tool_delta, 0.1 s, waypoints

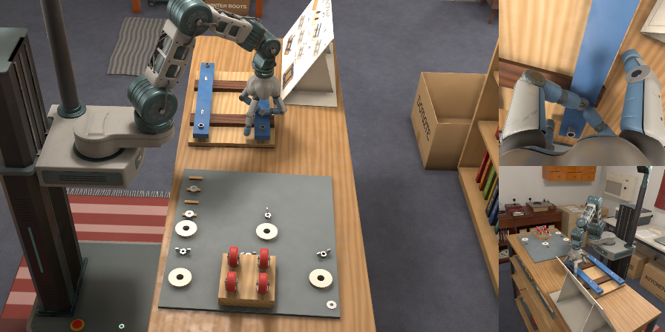R 71 1261 1653, 0 100 -2, 87 -1 -49, 13, tips 0 -16 127, 98 0 155, 0 16 127, -97 0 156. Base. Camera 1308, 2 67 75, 100 -2 0

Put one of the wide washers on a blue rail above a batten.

R500500502501500500496t500502499i500500500m500498499r500500500
